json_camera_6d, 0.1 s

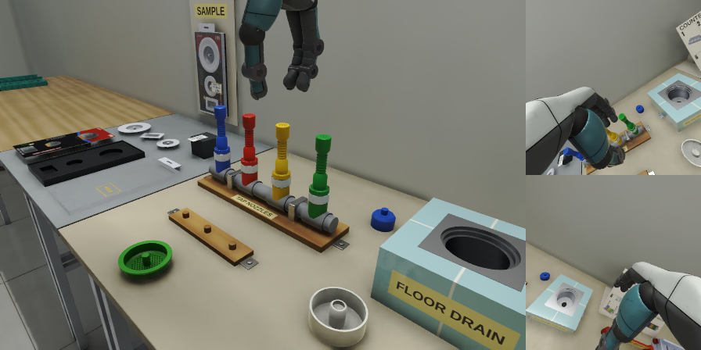R 309 -77 214, 0 90 43, 77 -27 57, 119, tips 21 -14 152, 30 130 154, 6 130 155. L 21 -128 459, 0 90 44, -70 31 -64, 54, tips 21 -21 153, 34 -95 155, 9 -95 155. Base. Camera 379, 0 -90 -43
{"right": {"position": [0.309, -0.077, 0.214], "rotation": [-0.636, -0.338, 0.694, 0.772, -0.273, 0.574], "gripper": 0.119, "thumb": [0.021, -0.014, 0.152], "index": [0.030, 0.130, 0.154], "middle": [0.006, 0.130, 0.155]}, "left": {"position": [0.021, -0.128, 0.459], "rotation": [0.715, 0.310, -0.626, -0.699, 0.315, -0.642], "gripper": 0.054, "thumb": [0.021, -0.021, 0.153], "index": [0.034, -0.095, 0.155], "middle": [0.009, -0.095, 0.155]}, "base": [0.000, 0.000, 0.000]}

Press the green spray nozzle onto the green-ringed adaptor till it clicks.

{"right": {"position": [0.310, -0.076, 0.215], "rotation": [-0.635, -0.338, 0.694, 0.772, -0.273, 0.573], "gripper": 0.119, "thumb": [0.021, -0.014, 0.152], "index": [0.030, 0.130, 0.154], "middle": [0.006, 0.130, 0.155]}, "left": {"position": [0.001, -0.127, 0.441], "rotation": [0.715, 0.312, -0.625, -0.699, 0.305, -0.647], "gripper": 0.060, "thumb": [0.022, -0.018, 0.153], "index": [0.034, -0.098, 0.155], "middle": [0.009, -0.099, 0.155]}, "base": [0.000, 0.000, 0.000]}
